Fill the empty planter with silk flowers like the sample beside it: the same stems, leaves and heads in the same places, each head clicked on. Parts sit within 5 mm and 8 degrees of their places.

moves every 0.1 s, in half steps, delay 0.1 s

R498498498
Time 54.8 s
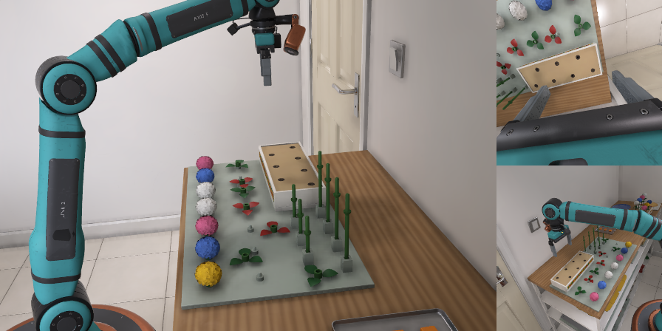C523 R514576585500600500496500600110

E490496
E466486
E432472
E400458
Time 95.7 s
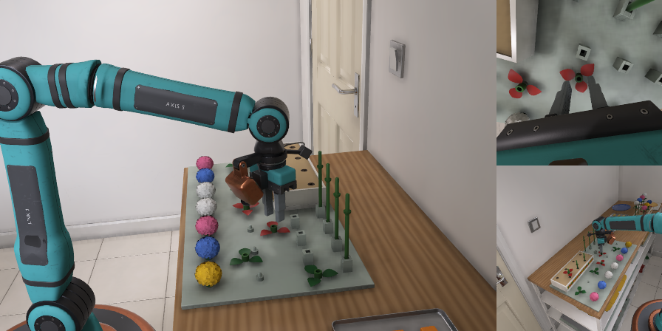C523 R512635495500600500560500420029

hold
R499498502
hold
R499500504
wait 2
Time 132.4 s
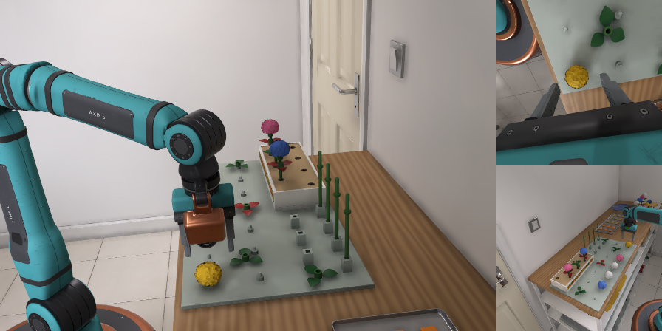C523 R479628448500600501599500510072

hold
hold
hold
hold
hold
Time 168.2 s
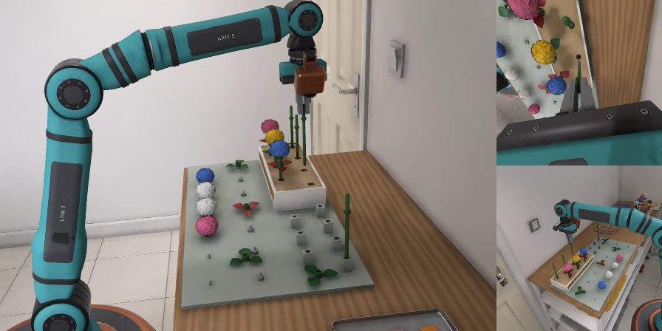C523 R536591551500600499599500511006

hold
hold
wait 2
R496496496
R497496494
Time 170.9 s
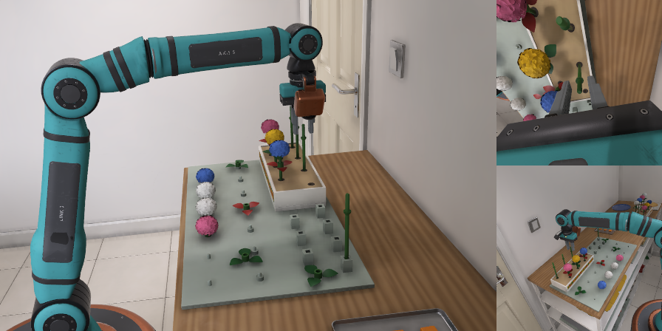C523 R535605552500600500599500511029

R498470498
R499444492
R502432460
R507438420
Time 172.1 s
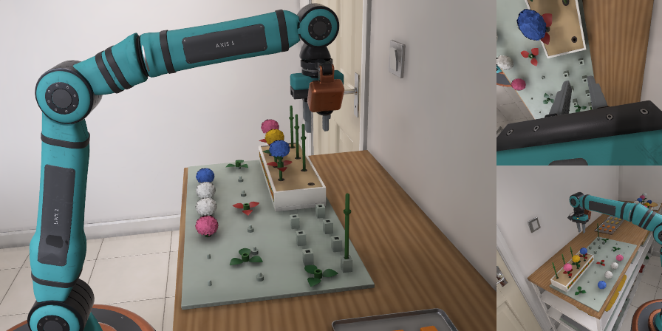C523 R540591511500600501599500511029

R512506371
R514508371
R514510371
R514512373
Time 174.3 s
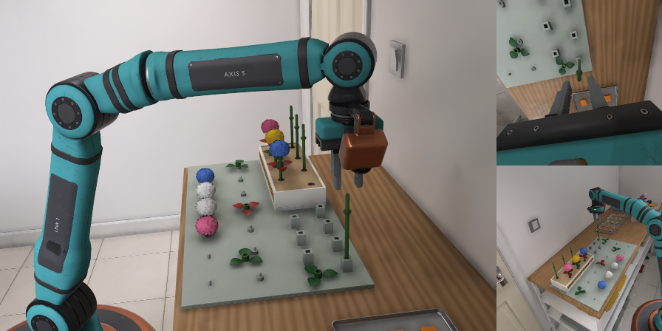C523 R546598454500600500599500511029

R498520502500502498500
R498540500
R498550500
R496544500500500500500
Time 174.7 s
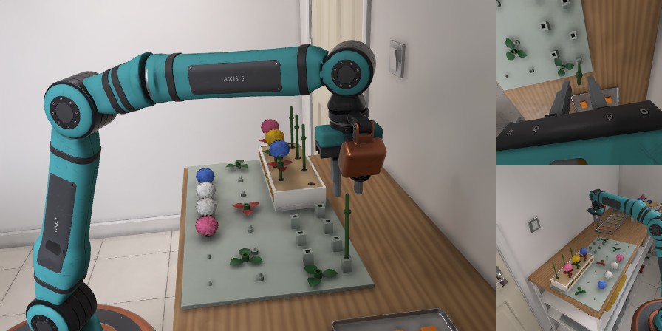C523 R546603454500600500600500510029

R496526502
hold
hold
hold
R498498502500500500477
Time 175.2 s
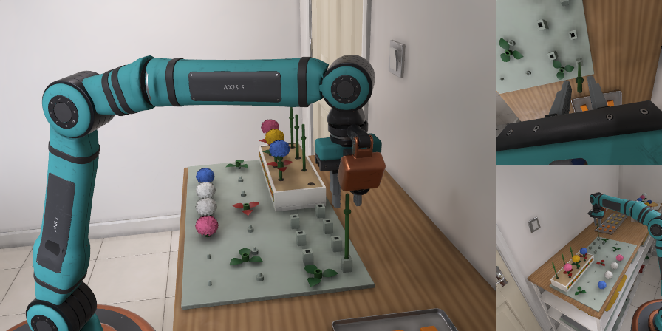C523 R546608454500600500600500510029

hold
hold
hold
R498484502
R498458502500500500497
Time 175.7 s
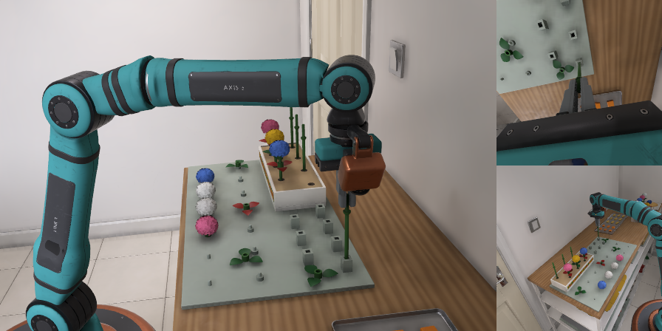C523 R546608454500600500600500510007

R497426508
R496402518
R494404544
R490426579
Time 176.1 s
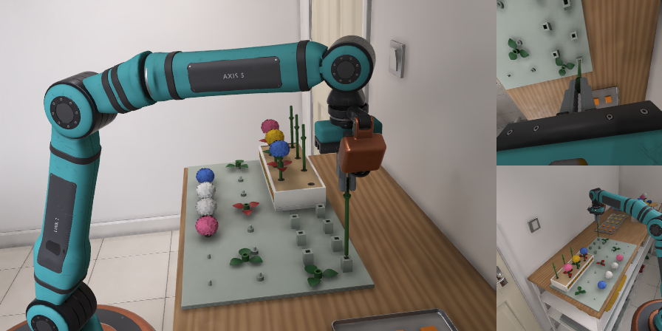C523 R546597455500600500600500510006

R487452611
R484470625
R483482627
R483488627
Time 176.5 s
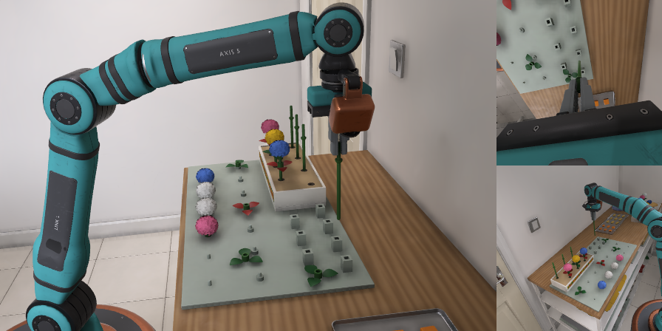C523 R544586475500600500600500510006

R483492627
R485496629
R483500627
R483504627
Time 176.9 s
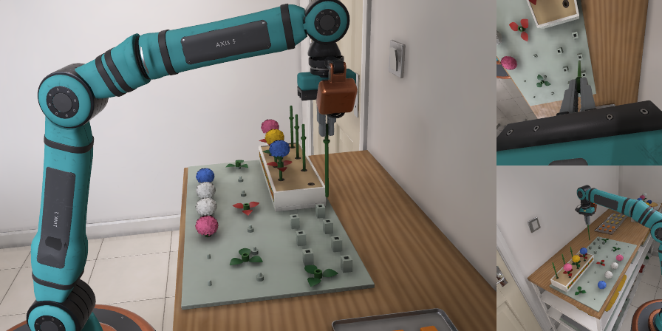C523 R542585495500600500600500510006

R484508625
R485514625
R487520609
R487524585
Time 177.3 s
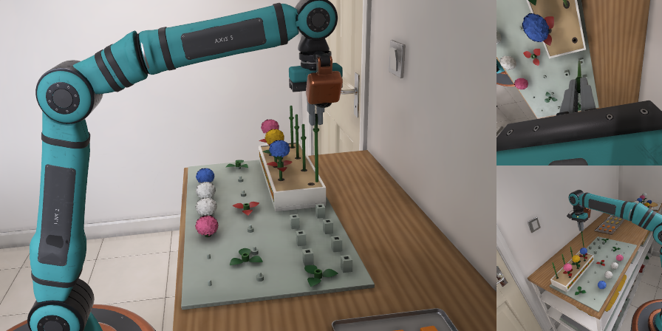C523 R539588521500600500600500510006

R491522551
R496514524
hold
hold
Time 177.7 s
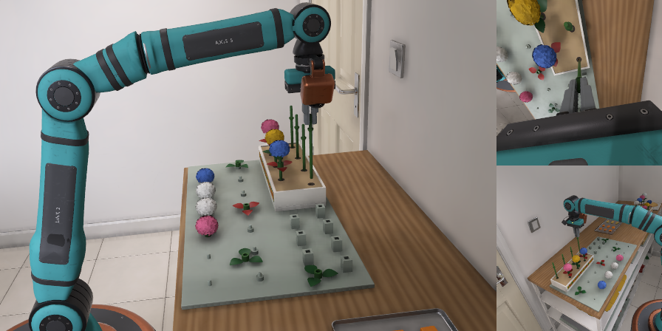C523 R538591530500600500600500510006

hold
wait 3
R498498496
hold
hold
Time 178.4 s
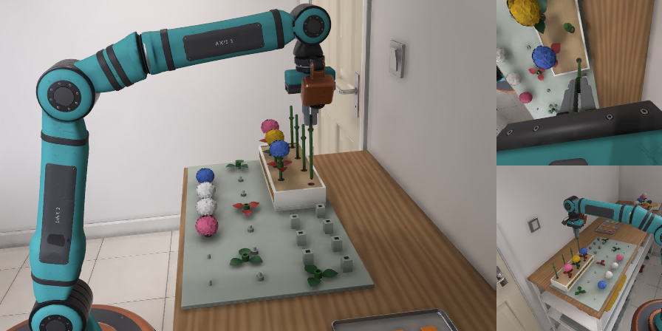C523 R538592530500600500600500510006

R496496500
hold
hold
R498508500
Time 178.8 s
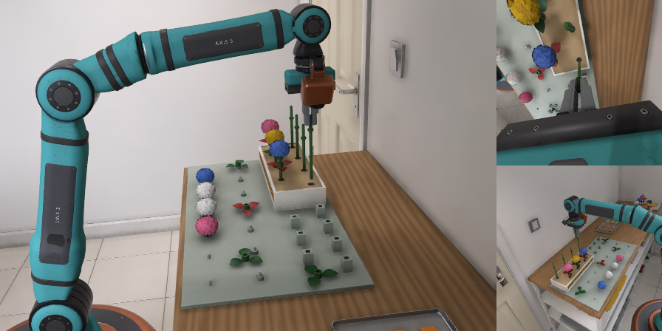C523 R538592530500600500600500510006

R496518502
R496524502
R496522500
R498526500
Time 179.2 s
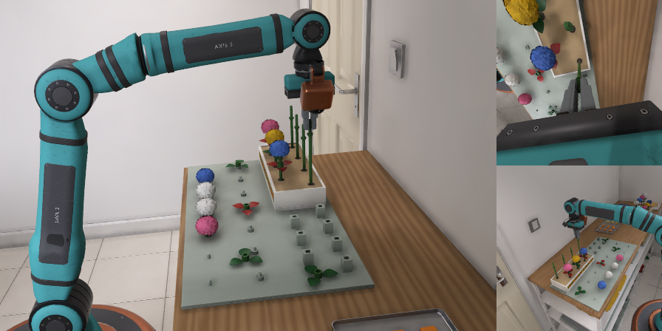C523 R537595530500600500600500510006

R498534500
R498536500
R498534500
R498524498
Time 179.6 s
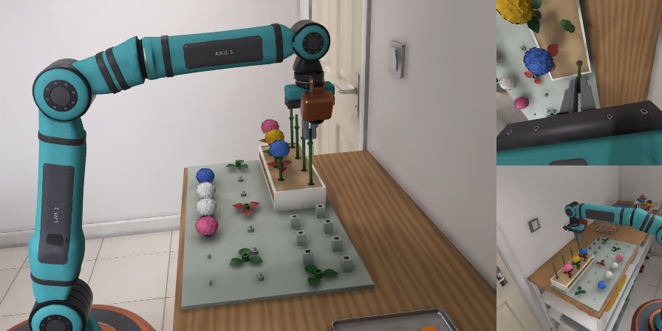C523 R537601530500600500600500510006

R498516500
R498508500
R498502500
hold
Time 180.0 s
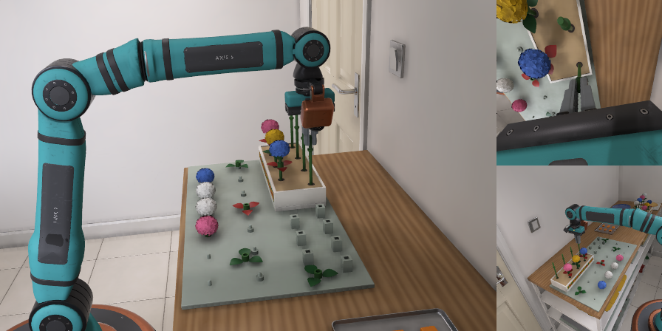C523 R537605530500600500600500510006

hold
R498498500500500500523
hold
hold
hold
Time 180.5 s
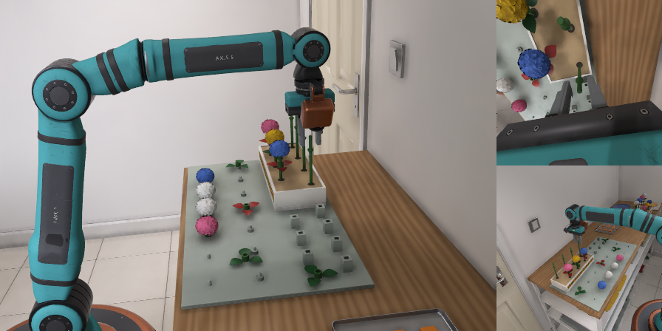C523 R537605530500600500600500510029

R498482498
R498456496
R496434476500502500500
R494428441500508500500
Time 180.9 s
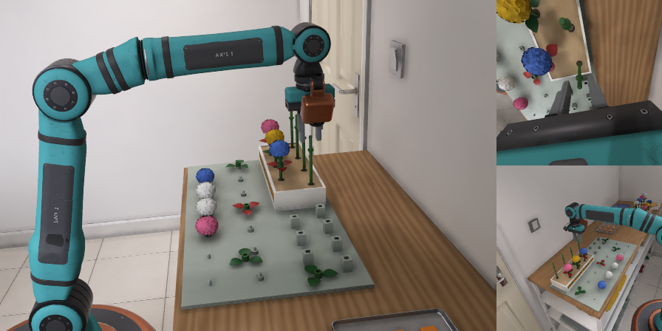C523 R538600529500600500600500510029

R491444407500514500500
R490470385500518500500
R489500377500520500500
R490518376498520500500
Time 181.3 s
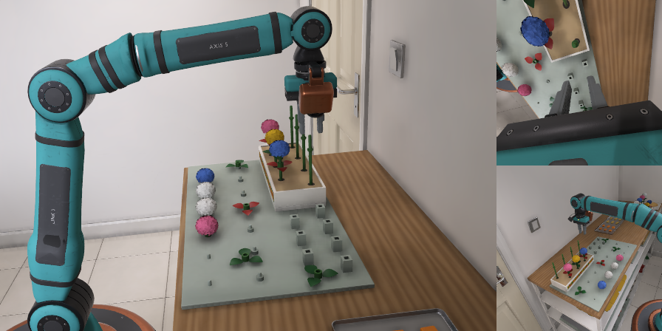C523 R536592513500600501600500501029

R490530376498520500500
R490538378498520500500
R490546380500522500500
R490552384498522500500
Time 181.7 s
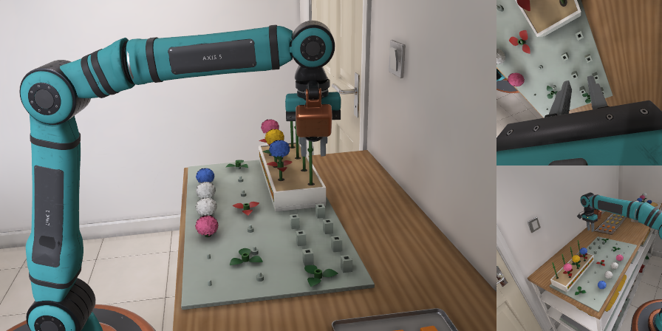C523 R535598490500600501599500488029

R491558386498520500500
R491564390498520500500
R491572396498520498500
R491578401498520499500
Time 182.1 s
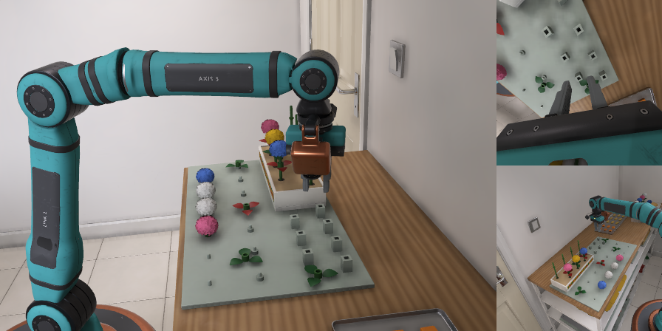C523 R534609469500600501597501475029

R490586409498520501500
R492592419500520500500
R494592439500518500500
R496580461497512499500
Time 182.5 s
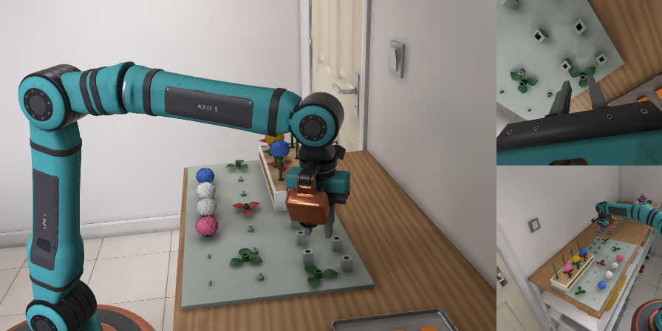C523 R532628452500600501592500462029

R495554483497508499500
R498526494
R498506501
hold
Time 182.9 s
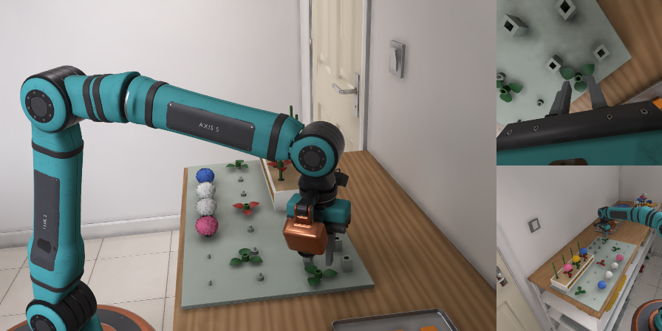C523 R532635449500600500591500459029

hold
hold
hold
R498496505
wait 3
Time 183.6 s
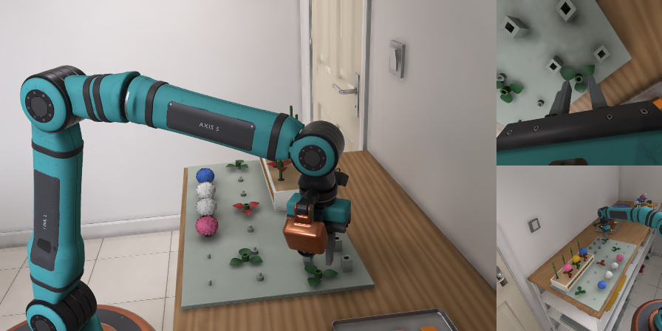C523 R532635450500600500591500459029

hold
R498514501
R496528500
R495534498
R495528498
R496516500
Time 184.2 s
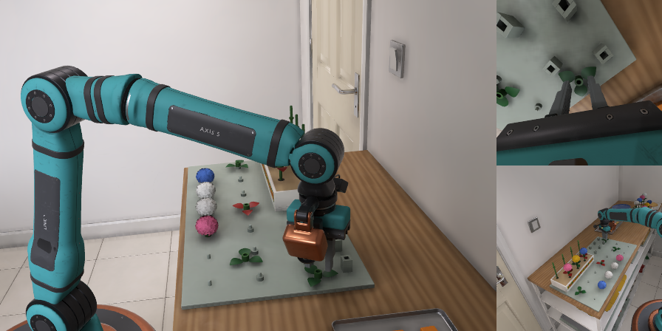C523 R532640449500600500591500459029

hold
hold
hold
R499498503500500500482
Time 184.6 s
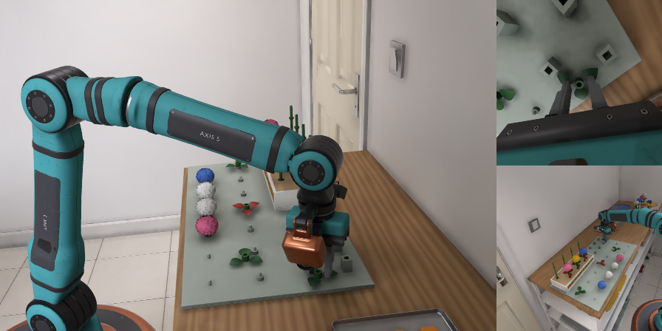C523 R531642449500600500591500459029

hold
hold
hold
R498492501
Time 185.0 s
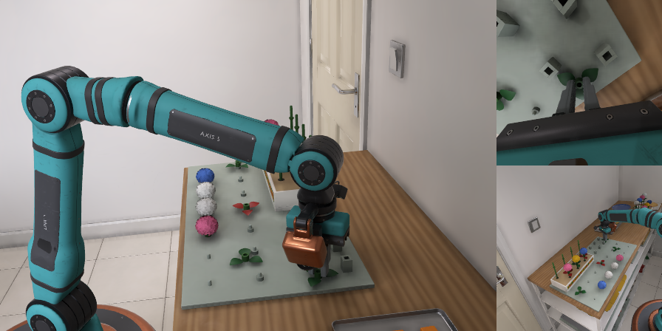C523 R532642449500600500591500459014

R498470501500500500496
R497444503500498500500
R498414514500492500500
R500396529500486500500
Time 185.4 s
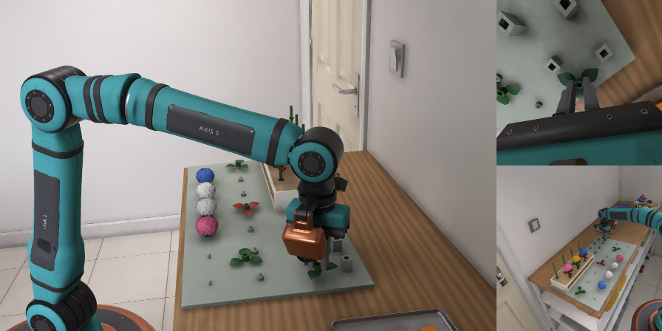C523 R532636449500600500591500459014

R502394554500482500500
R503404577500480500500
R506420596500480500500
R508430605500480500500
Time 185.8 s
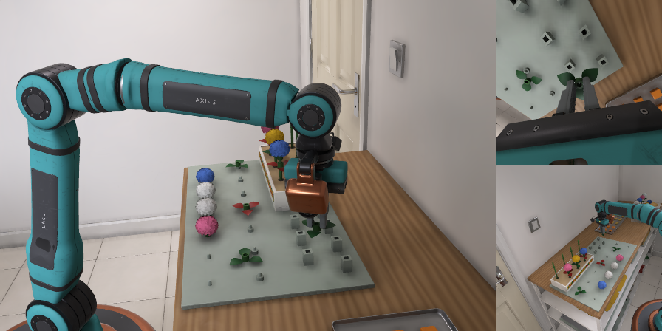C523 R532616462500600500596500472014

R508438610500480500500
R505442612502480499500
R506446616502480500500
R507450617502480500500
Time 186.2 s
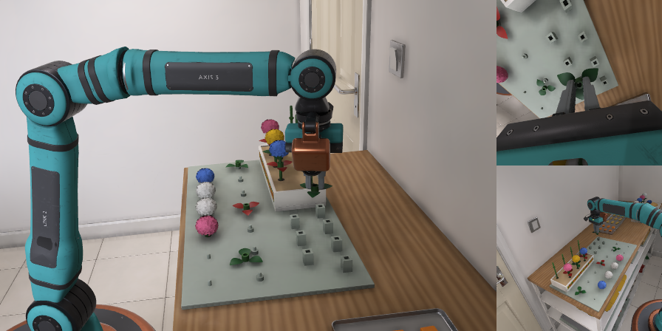C523 R534606482500600499599500484014

R507454618500480500500
R507458618500480500500
R508460618502480500500
R508462620502480500500
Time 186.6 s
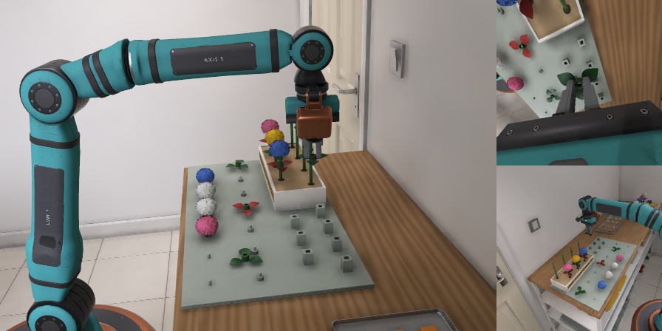C523 R536599501500600499600500495014

R506464620502480500500
R506468616502482500500
R505476598502486500500
R504486574502490500500
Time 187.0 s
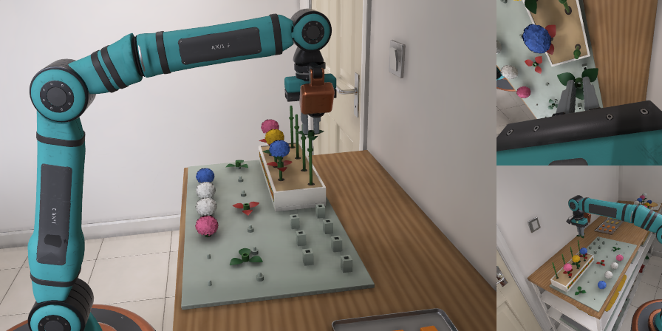C523 R537593522500600499600500507014

R500494544
R498496518
hold
hold
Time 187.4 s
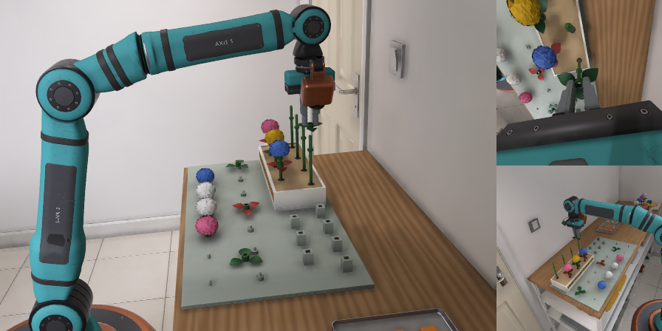C523 R538592530500600500599500510014

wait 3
R498498498
hold
R498498498
hold
hold
R496510500
R496524500
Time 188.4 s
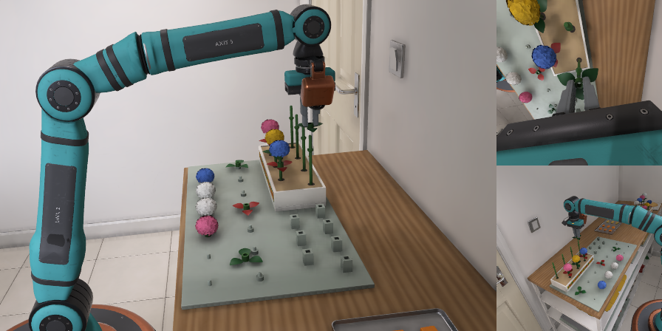C523 R538592530500600500599500510014

R496530500
R498528500
R498530500
R498532500
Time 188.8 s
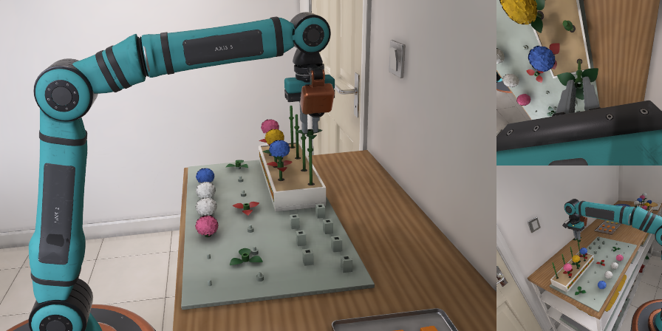C523 R537597530500600500599500510014

R498532500
R498530500
R498524500
R498516500
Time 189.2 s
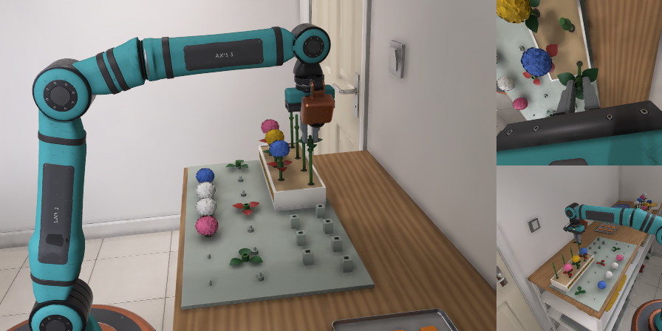C523 R537604530500600500599500510014

R498506500
hold
hold
R498500500500500500515
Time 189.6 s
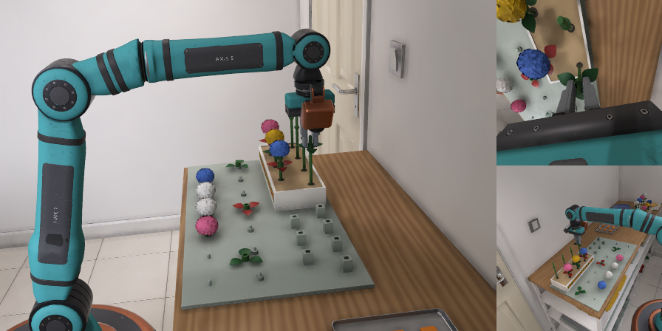C523 R537606530500600500599500510014

hold
hold
hold
R498484498
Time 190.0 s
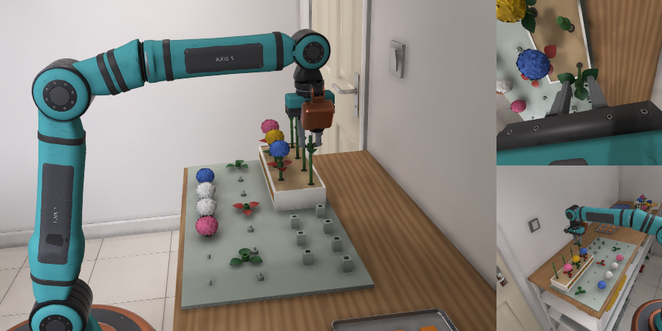C523 R537606530500600500599500510029

R498460498
R491436489
R479422472
R462438444
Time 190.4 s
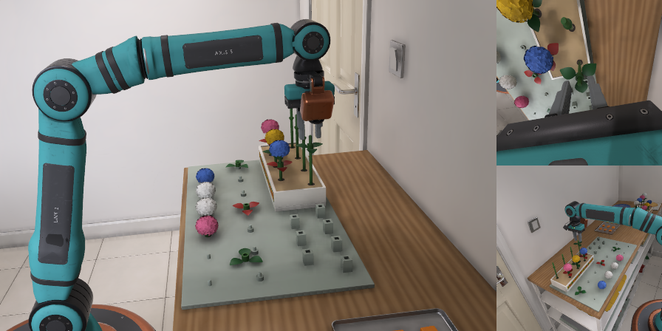C523 R536597528500600500599500510029

R444470420
R434502403
R432524400
R432534400
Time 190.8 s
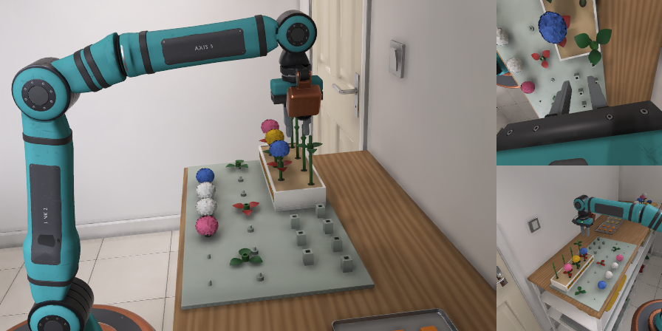C523 R527594514500600501599500510029

R434542403
R433546405
R435550407
R437556409
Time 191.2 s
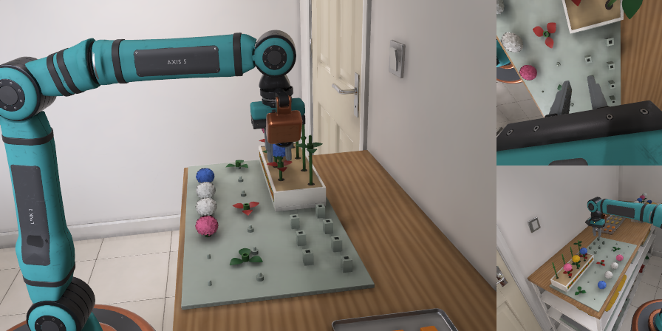C523 R514603494500600501599500510029

R439562411
R441566413
R444572418
R448580424
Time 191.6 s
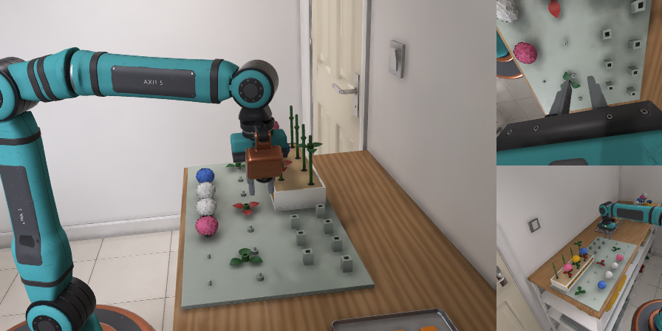C523 R503616478500600501599500510029

R454590435
R463588450
R475576469
R488552485
